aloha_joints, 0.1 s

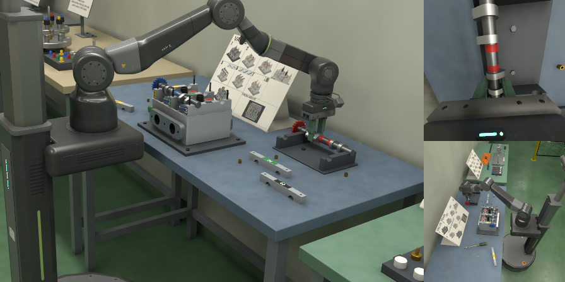R joints 22 73 38 0 70 69, 700 -331 44, 0 0 -100, -100 2 0, 30. Torso joints 545. Base. Camera -646 -1530 695, 57 74 -36, 81 -59 5
[0.386, 1.268, 0.658, -0.001, 1.216, 1.205, 0.27, 0.545, 0.000, 0.000, 0.000]

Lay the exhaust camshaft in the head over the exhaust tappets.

[0.387, 1.268, 0.655, 0.000, 1.220, 1.204, 0.00, 0.545, 0.000, 0.000, 0.000]
